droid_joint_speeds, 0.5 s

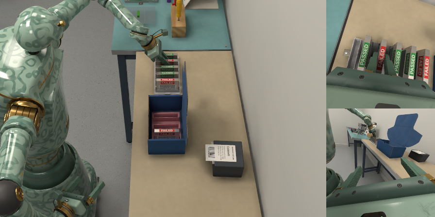R joints -3 107 -61 120 17 81 134, 287 -325 91, 50 86 -7, 80 -43 42, 110. L joints 110 65 -117 113 -144 59 49, 574 332 66, 58 0 -82, 0 -100 0, 19. Torso joints 247. Base. Camera 537 -1103 1375, 1 66 -75, 100 -1 0

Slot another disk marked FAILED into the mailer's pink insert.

[0.00, 0.00, 0.00, 0.00, 0.00, 0.00, 0.00, 0.00, 0.07, 0.02, 0.02, 0.03, 0.06, 0.07, -0.08, 1.00, 0.000, 0.000, 0.000, 0.000]
